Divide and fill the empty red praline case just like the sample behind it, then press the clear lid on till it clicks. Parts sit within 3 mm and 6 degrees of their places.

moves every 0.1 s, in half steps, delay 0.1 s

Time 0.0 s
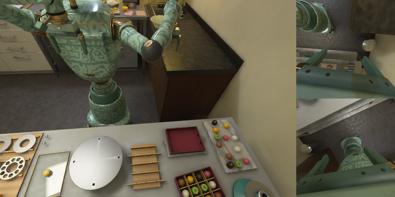C549 R417586390500600500400500503110e345539395 L531611451500600500600500497110e505578387

hold
R493500501
R479502501
R459506502 L499498502
R437510503
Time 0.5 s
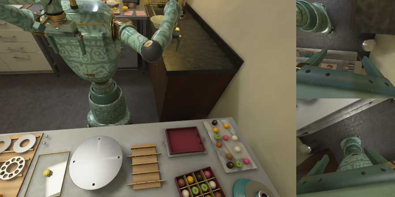C549 R413587390500600500400500503110e341539395 L532611451500600500600500497110e505578387

R418512505
R407512504
R401514503
R400516505
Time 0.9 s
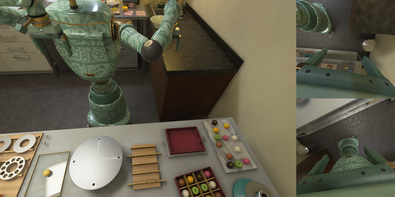C549 R394590391500600499400500503110e322542397 L531611452500600500600500497110e505578387

R400516505
R400514505
R400514505
R400514505
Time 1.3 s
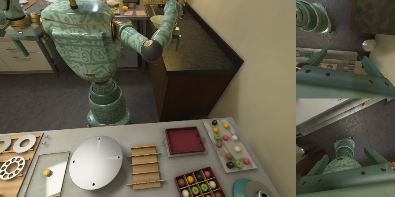C549 R373594391501600500400501503110e301547406 L531611452500600500600500497110e505578387

R410512503
R423510503 L500500500
R443508504
R461506503
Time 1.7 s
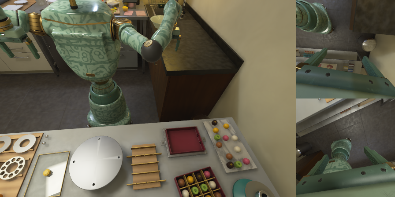C549 R357596392500600500400500503110e290552414 L531611451500600500600500497110e505578387

R479502501
R493500501500500500500
hold
R500498500
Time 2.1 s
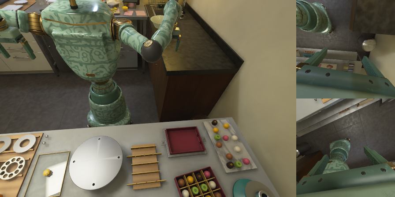C549 R353597392500600500400500503110e286554418 L531611451500600500600500497110e505578387

hold
B501502499
B505508498
B509515496
B513523494
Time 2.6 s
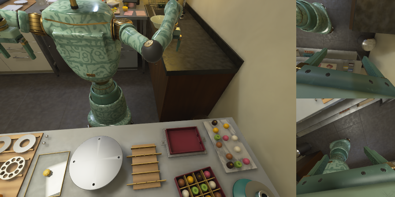C549 R355596391501600500400501503110e287554417 L533611450501600500600499496110e506578386

B517530492
B521535490
B525540489
B526544488
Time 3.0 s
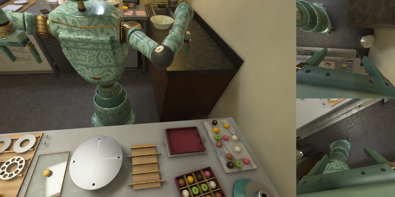C549 R368596382500600500400500506110e302554410 L548611436500600500600500493110e519578372

B528548487
B529548487
B529548487
B527546488
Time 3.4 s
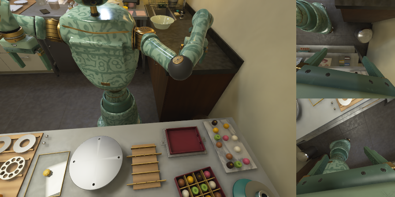C549 R383596372500600500400500509110e315554403 L565612419500600500599500490110e532578359

B526544488
B524539489
B521534490
B516528492
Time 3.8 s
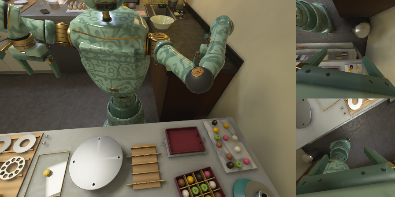C549 R398596360500600500401500513110e334554393 L581612400500600500599500486110e548578340

B512521495
B508513497
B503506498
hold
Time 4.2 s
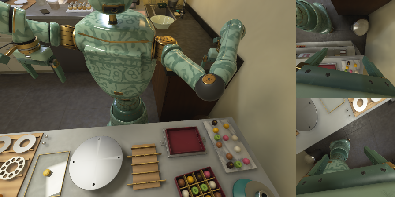C549 R403596357500600500401500514110e339553390 L587612395500600500599500485110e552578334

hold
hold
hold
hold
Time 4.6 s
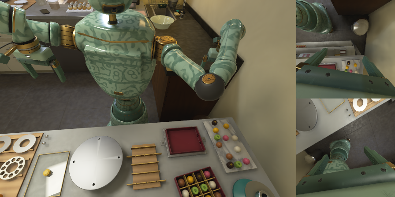C549 R403596357500600500401500514110e339554390 L587611395500600500599500485110e552578334

hold
hold
L499498502
L497494508504504501500
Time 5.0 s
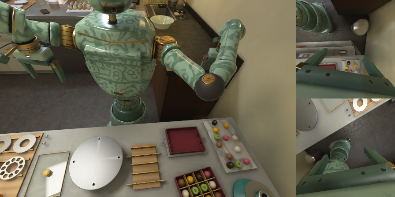C549 R403596357500600500401500514110e339554390 L586611395500600500599500485110e552578334

L495490515510506501500e507514504
L492484523515510501500e509524503
L490478530518512504500e512526502
L484470535523514506500e514528507
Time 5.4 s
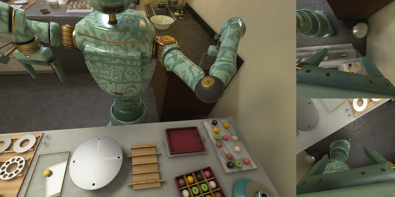C549 R403596357500600500401500514110e339554390 L585609399500600508598502479110e553581335

L480462540527516507500e516536508
L474454540530518510500e521542512
L468446538533518514500e525546515
L461438533537518517500e524548517
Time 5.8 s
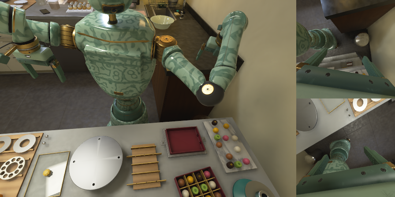C549 R403596357500600500401500514110e339554390 L579598408495595532593516468110e558590337

L452430528540518520500e526552522
L445428517540516524500e529554527
L439426505540514526500e530554529
L430428489539510528500e532552536
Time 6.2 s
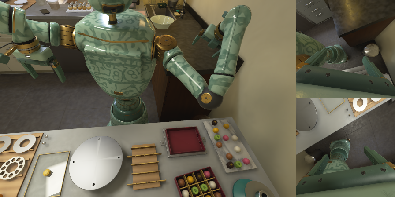C549 R403596357500600500401500514110e339553390 L569584411488581557586538464110e563598341

L423432472538504530500e534552541
L416442454538500530500e536550548
L411458438535496529500e537548553
L408482424530490525500e536540555
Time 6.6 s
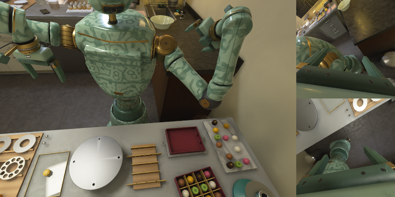C549 R403596357500600500401500514110e339554390 L552571403476558578574563476110e570609349

L402508409526478509500e527532545
L399530400523460476500e507518517
L397540399521444446500e486502487
L389540392523434427500e472488465
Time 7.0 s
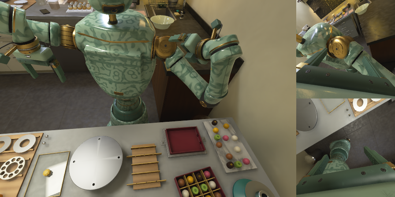C549 R403596357500600500401500514110e339554390 L528575380460545580583555510110e573616356

L384534388525428420500e465474454
L384534388523426419500e462464451
L386542389521422419500e461460453
L391554391518418417500
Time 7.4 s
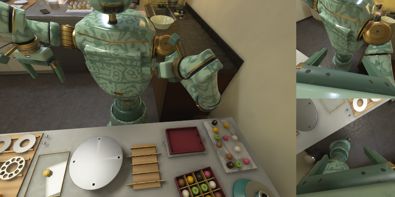C549 R403596357500600500401500514110e339553390 L504584356453559566579495561110e564609345

L405562396511416419500
L416568393504414421500
L435570393497412427500
L453572395488414430500e470448475
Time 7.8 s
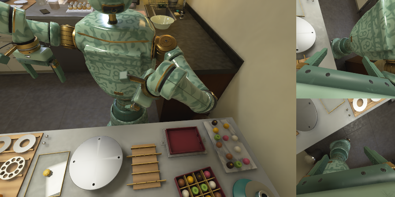C549 R403596357500600500401500514110e339553390 L487597336460579547526461588110e558602339

L476568409478436446500e484446484
L501566429471468462500e504452495
L519562450472494476500e518464504
L527558458475506481500e521468507
